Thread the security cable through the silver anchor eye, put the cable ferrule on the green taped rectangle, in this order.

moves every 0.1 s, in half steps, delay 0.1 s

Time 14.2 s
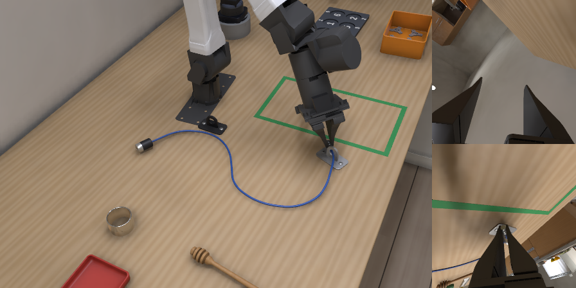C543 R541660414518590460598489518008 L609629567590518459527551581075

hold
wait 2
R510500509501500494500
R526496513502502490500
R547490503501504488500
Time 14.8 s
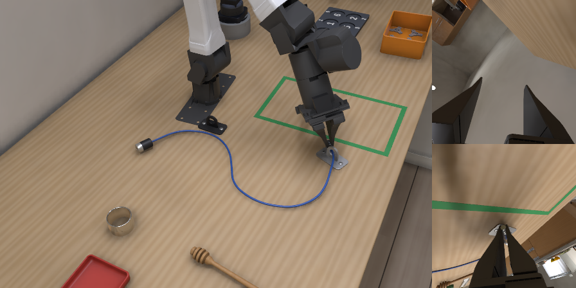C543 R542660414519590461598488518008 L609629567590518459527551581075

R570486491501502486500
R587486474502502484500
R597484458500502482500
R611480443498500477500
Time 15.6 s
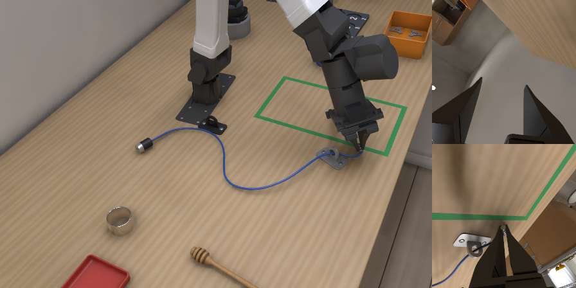C543 R555660411519593468598485514008 L609629567590518459527551581075

R489496493497502503500
R495498486
hold
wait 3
R492492498491506502500
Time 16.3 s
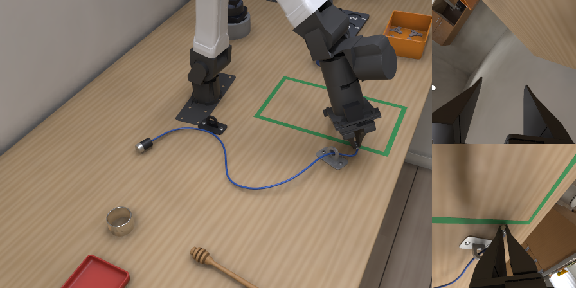C543 R554661413518594471598486515008 L609629567590518459527551581075

R488486516489510501500
R479482528485520502500
R474480531479530501500
R467482533477540501500
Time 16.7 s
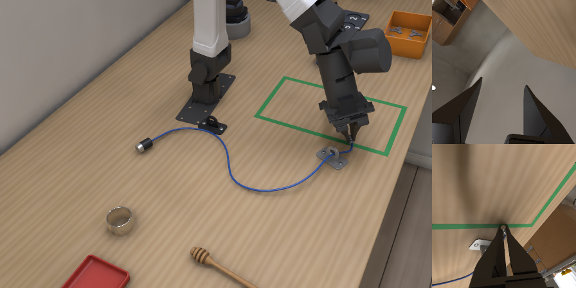C543 R551660419514594469599488510008 L609629567590518459527551581075

R460486537478548499500
R453492540478552499500
R447498540479554501500
R445502540483550502500
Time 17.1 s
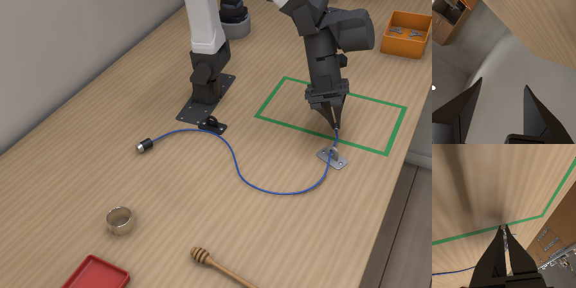C543 R545657425504588453598487483008 L609629567590518459527551581075

R444506535486542505500
R446506528490532506500
R452508521494524507500
R461512517500514508500
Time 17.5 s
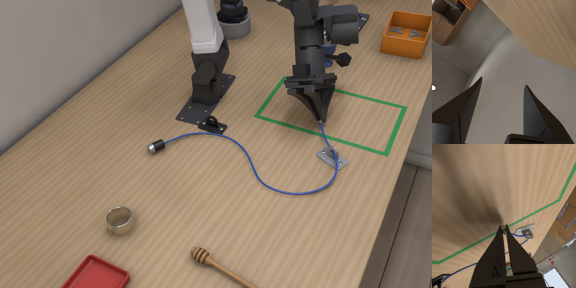C543 R538657430492583444589481458008 L609629567590518459527551581075

R468516515
hold
hold
hold
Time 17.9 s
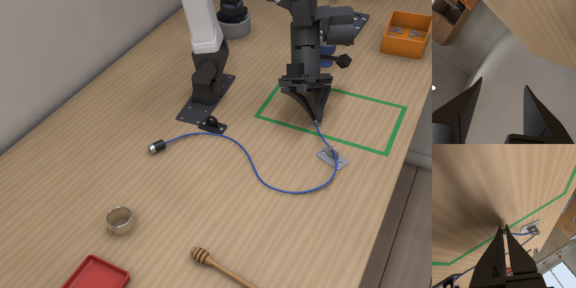C543 R537658431490582443586478453008 L609629567590518459527551581075

R471512518510488517500
R471512524515476524500
R471510532520464528500
R471508532524460529500
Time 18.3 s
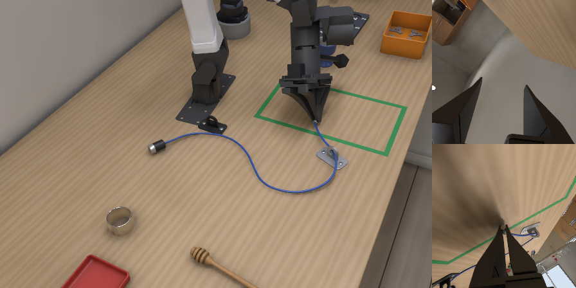C543 R536658432490583444590483459008 L609629567590518459527551581075

R475510533523466524500
R476512531518476519500
R475514525513488516500
R474514520511494513500
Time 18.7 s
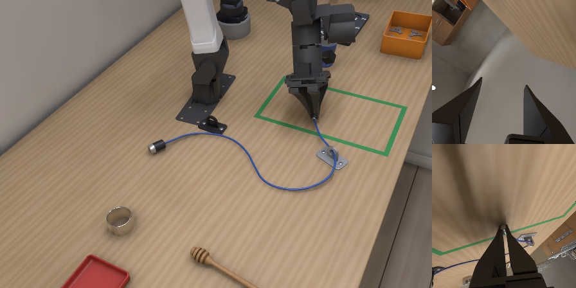C543 R536659435493586449597495478008 L609629567590518459527551581075

hold
hold
R473512518510498511514
R472506514512498511517
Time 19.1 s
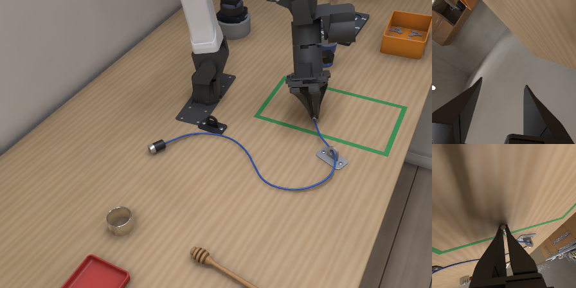C543 R536658435494586449598495480008 L609629567590518459527551581075

R469490515
R472470514509498513508
R491438510504494507500
R517416506500486498509
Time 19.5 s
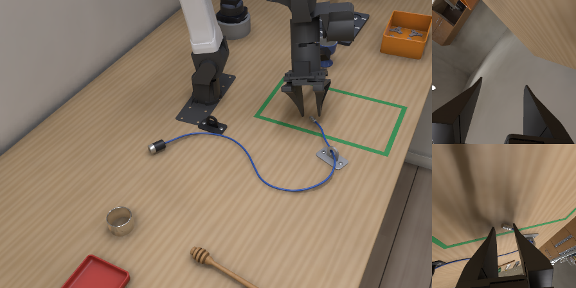C543 R533656436491587451598500480033 L609629567590518459527551581075

R545414509496472493500
R558426514490462491506
R562442515488462491500
R554454514487466493500
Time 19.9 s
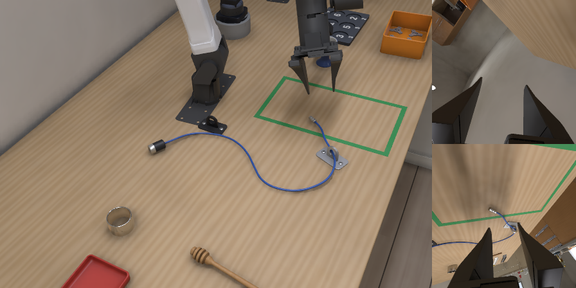C543 R540642437501586448600496496048 L609629567590518459527551581075

R545466509489474493500
R533474506491480496500
R520484503
R510492500498496500503
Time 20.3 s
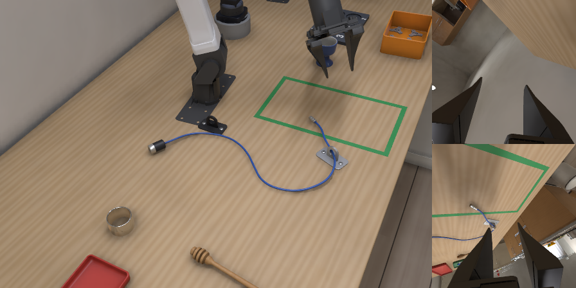C543 R548635439515582444599492514048 L609629567590518459527551581075

hold
R504498501498498500500
hold
hold
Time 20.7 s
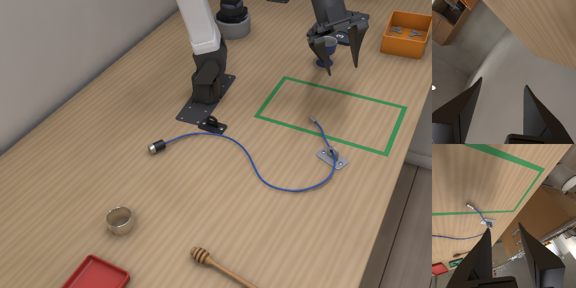C543 R549634439516581444598492516051 L609629567590518459527551581075

hold
hold
hold
hold
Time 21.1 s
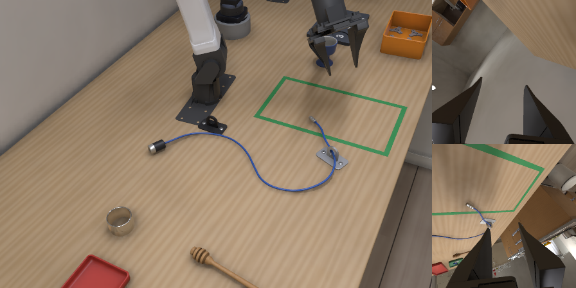C543 R550634439516581444598492516051 L609629567590518459527551581075

hold
hold
hold
hold
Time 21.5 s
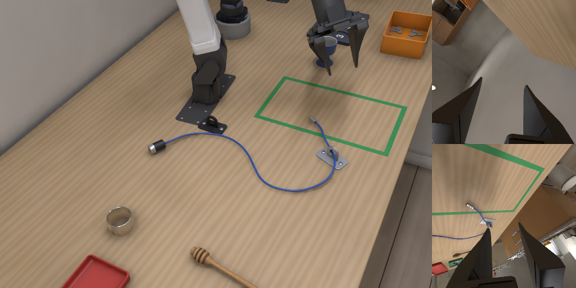C543 R550634439516581444598492516051 L609629567590518459527551581075

done
